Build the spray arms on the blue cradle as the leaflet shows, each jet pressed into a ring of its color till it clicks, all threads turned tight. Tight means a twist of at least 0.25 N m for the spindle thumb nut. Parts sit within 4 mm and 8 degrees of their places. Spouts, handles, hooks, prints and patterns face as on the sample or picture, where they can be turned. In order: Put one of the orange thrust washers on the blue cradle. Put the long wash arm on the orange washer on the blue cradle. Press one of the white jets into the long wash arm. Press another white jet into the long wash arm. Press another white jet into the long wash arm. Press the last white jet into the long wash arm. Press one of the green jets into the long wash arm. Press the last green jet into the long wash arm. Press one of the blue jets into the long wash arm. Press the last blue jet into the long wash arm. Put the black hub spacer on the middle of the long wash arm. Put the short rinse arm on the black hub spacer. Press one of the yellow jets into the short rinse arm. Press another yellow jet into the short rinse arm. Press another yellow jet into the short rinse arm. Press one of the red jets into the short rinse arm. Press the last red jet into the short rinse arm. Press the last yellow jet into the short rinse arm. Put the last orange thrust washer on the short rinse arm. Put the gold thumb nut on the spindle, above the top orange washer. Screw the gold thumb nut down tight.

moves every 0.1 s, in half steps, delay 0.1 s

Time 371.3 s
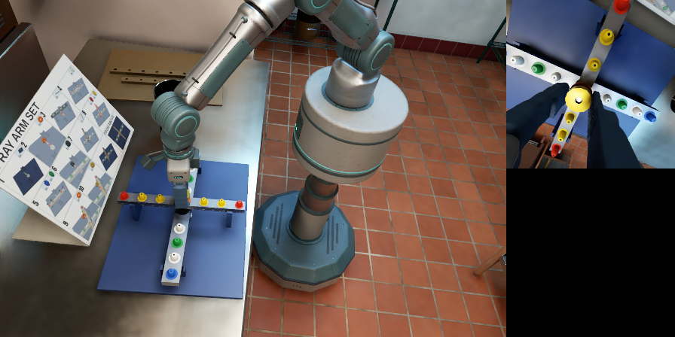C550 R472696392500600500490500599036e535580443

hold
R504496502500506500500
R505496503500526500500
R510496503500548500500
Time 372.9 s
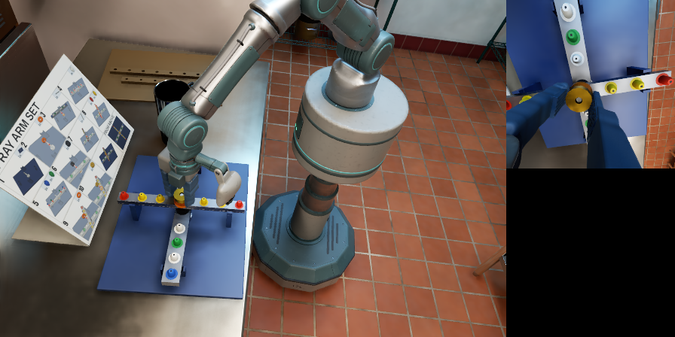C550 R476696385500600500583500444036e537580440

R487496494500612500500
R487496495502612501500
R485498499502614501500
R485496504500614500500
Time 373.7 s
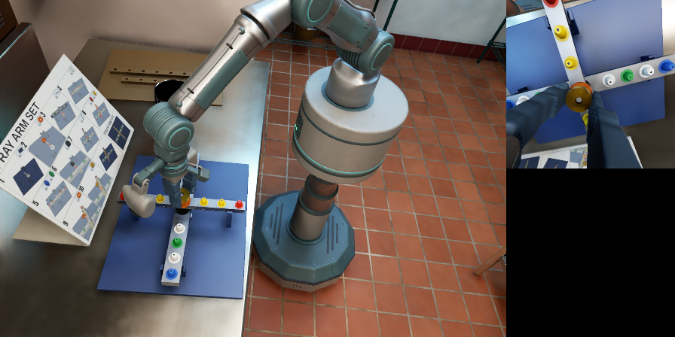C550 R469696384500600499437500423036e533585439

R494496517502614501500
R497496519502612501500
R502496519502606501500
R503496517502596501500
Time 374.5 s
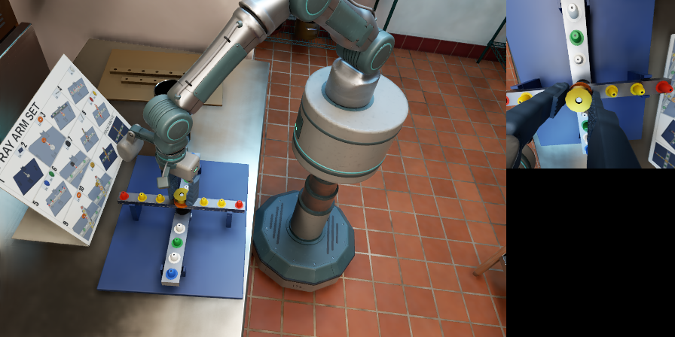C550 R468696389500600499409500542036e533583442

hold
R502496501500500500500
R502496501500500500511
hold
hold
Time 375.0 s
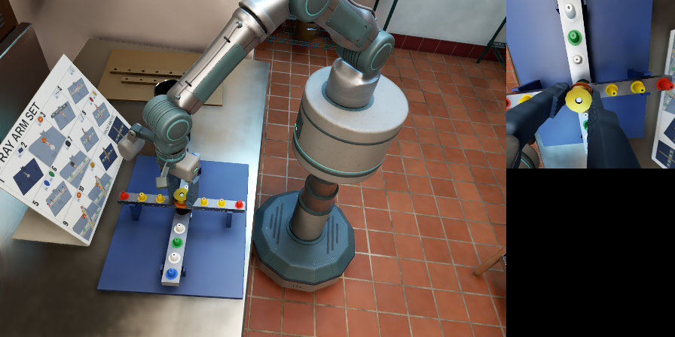C550 R468696390500600500410500543036e532583441

hold
R504498502500494500500
R497498501500476500500
R495498497500454500500
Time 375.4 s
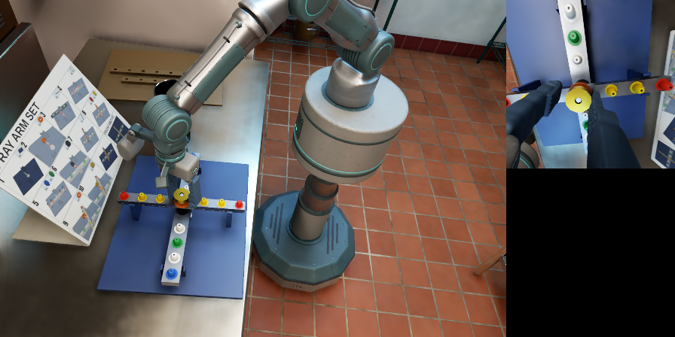C550 R468696389500600500409500542047e532583441

R496496491500428500500
R501496485500408500500
R505496482500398500500
R509498482500392500500
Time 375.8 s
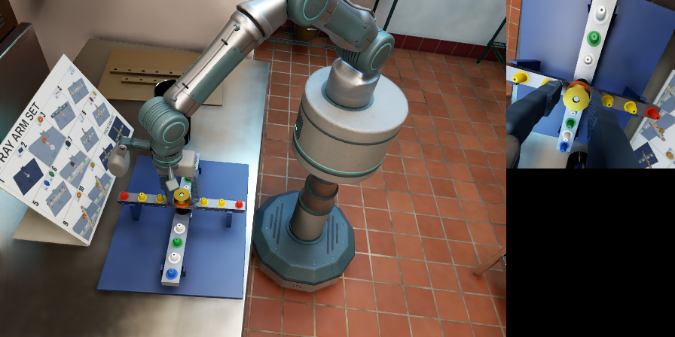C550 R467696388500600500400500504047e532585440

R511496483498390499500
R515496488498390499500
R519498489497392501500
R521498493499392502500
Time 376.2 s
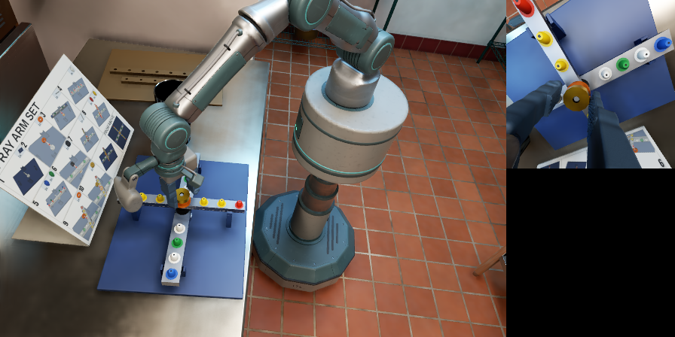C550 R468696384500600500427501432047e533586438

R522496496500390500500
R522496500501390498500
R522496505500392500500
R521496508498392499500
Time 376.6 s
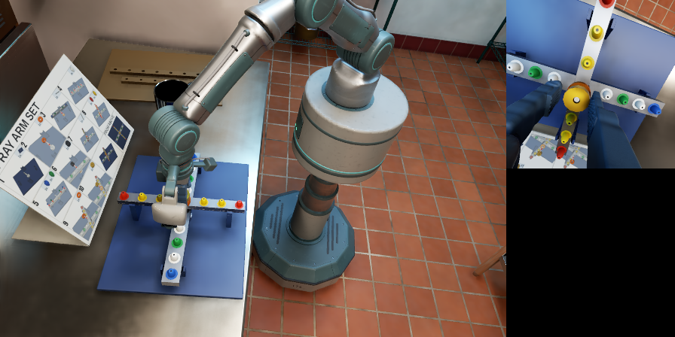C550 R473696382500600500508500400047e535584438

R521496513500390500500
R517498515500390500500
R516498517501390498500
R512496521501392498500
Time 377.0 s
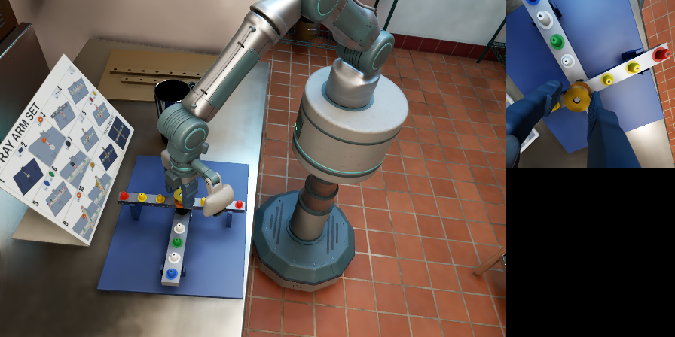C550 R476696384499600500577500437047e537581439

R507496521500392500500
R504496522500390500500
R500496522500390500500
R495498522500392500500
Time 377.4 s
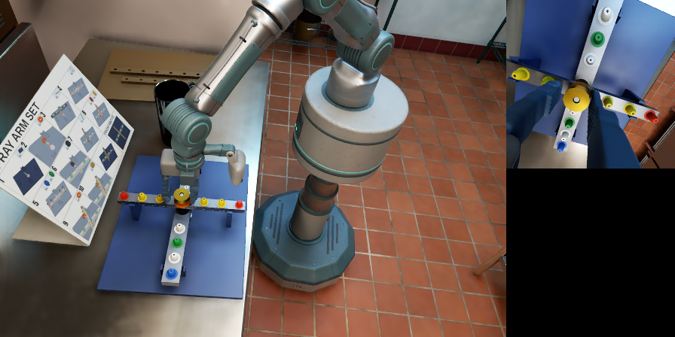C550 R478696388500600499599500511047e538578441

R490498520500392500500
R487498516502390501500
R485496512502390501500
R484496510500392500500
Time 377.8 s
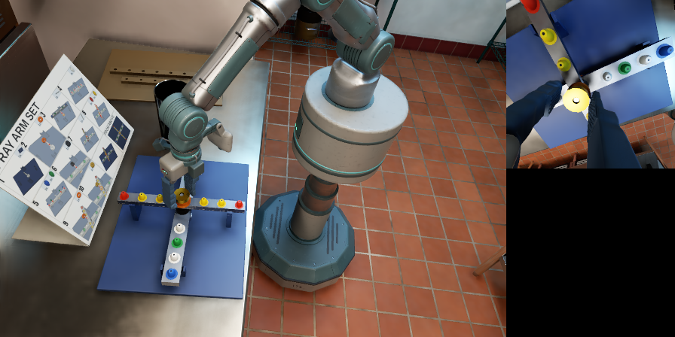C550 R475696392500600500561500579047e536578443

R484496505500396500500
R487498500500406500500
R491496496499426502500
R496498496499448502500
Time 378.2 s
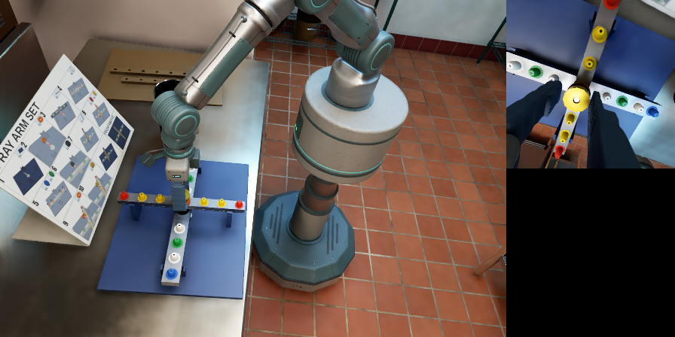C550 R472696393500600500498500600047e534580443

R499496497499474502500
R502498501500492500476
hold
hold
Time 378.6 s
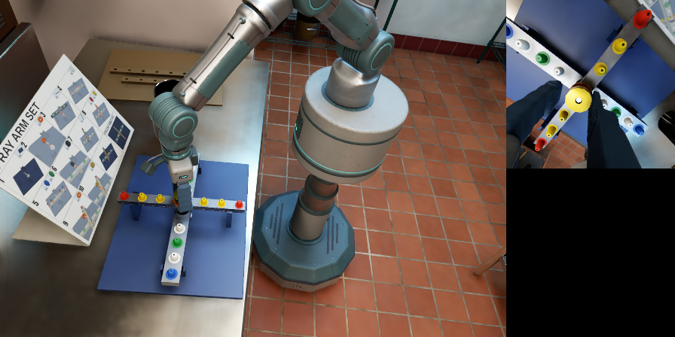C550 R471696392500600500466500594047e534580443

hold
hold
hold
R504496502500506500500
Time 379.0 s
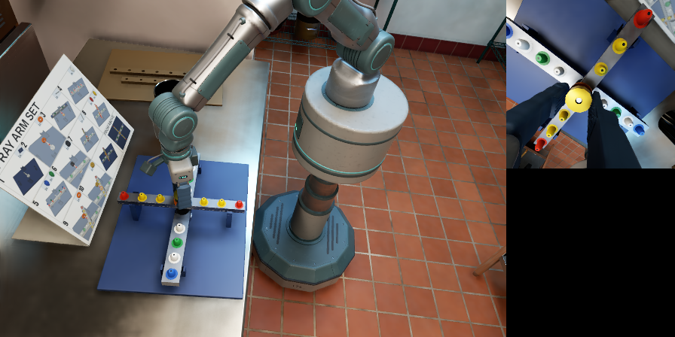C550 R471696392500600500467500594036e534581443

R505496503500524500500
R510496503500548500500
R514496503500574500500
R517496502500592500500
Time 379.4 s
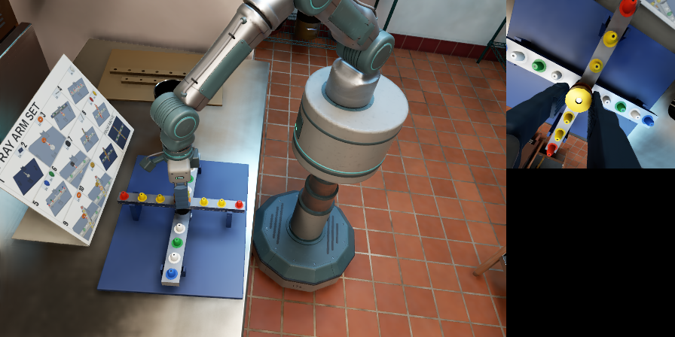C550 R472696392500600500484500599036e534580443

R517496497500602500500
R518496496500606500500
R515496492500608500500
R513496491500610500500
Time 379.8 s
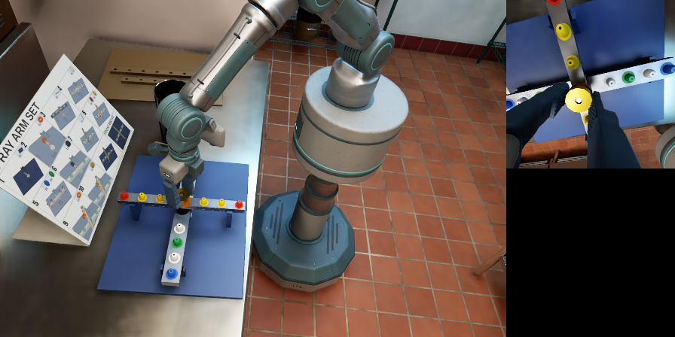C550 R475696391500600500553500585036e536579443

R511496488500610500500
R507496486500610500500
R505496487500608500500
R501496485500608500500
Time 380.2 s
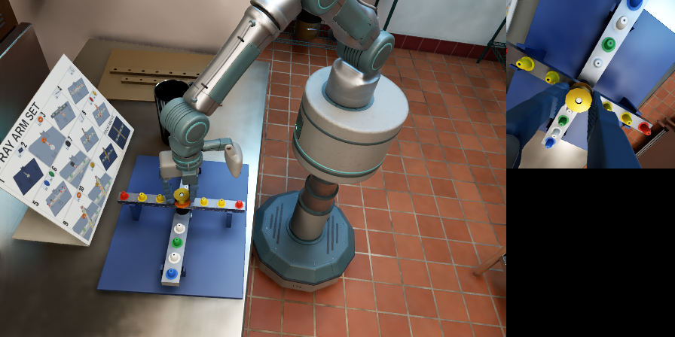C550 R477696388500600500599500511036e537579441

R498496486500610500500
R493496487500610500500
R492496489500610500500
R488496492500610500500
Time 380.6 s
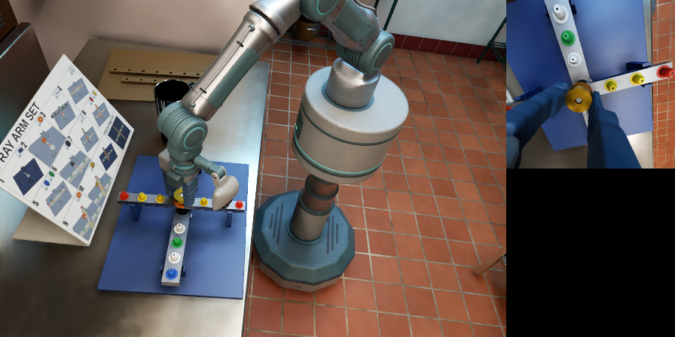C550 R476696385500600500583500444036e536581439

R487496495500610500500
R486496497500608500500
R486496502500608500500
R485496504500610500500
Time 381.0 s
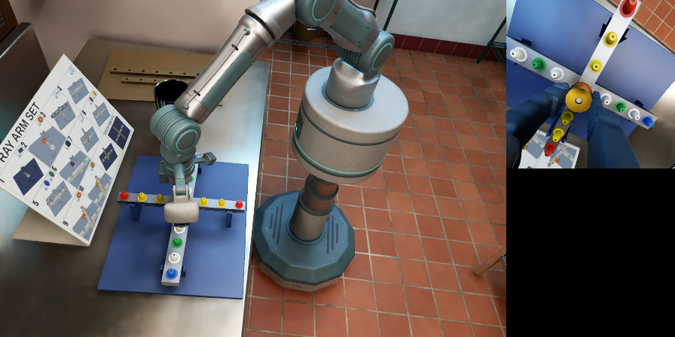C550 R473696383500600500508500400036e535583438

R485496508500610500500
R487496512502610501500
R488496514502608501500
R492496516502608501500
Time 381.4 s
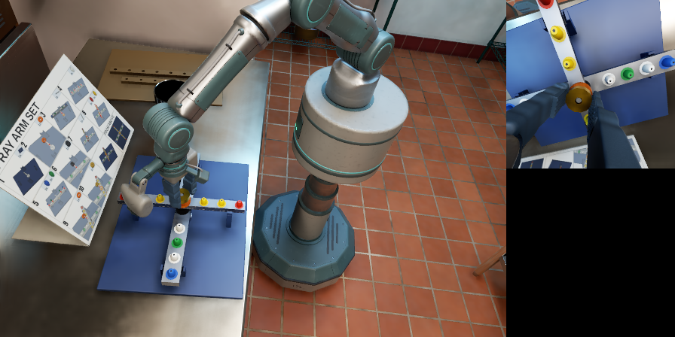C550 R469696384500600499433500425036e533585439

R495496518502608501500
R497496519502608501500
R502496519502604501500
R503496517502594501500
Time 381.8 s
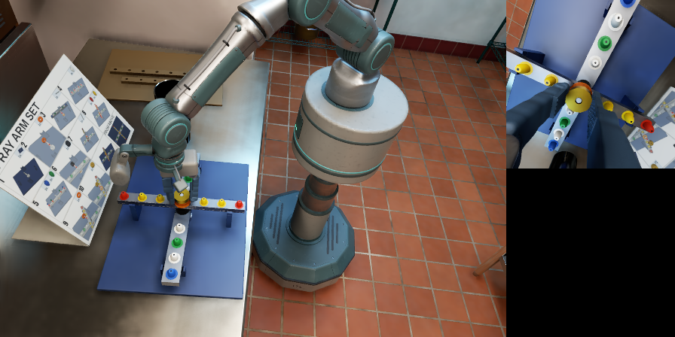C550 R468696387500600499400500495036e532584440

R504496513502574501500
R505496512502552501500
R504496506502526501500
hold
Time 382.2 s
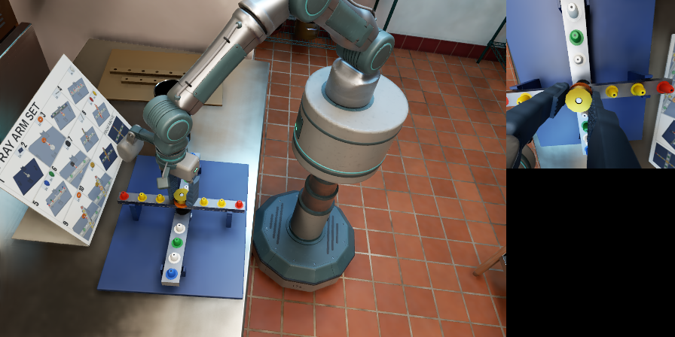C550 R468696389500600499409500543036e532583441

hold
R503496504500500500511
hold
hold
hold
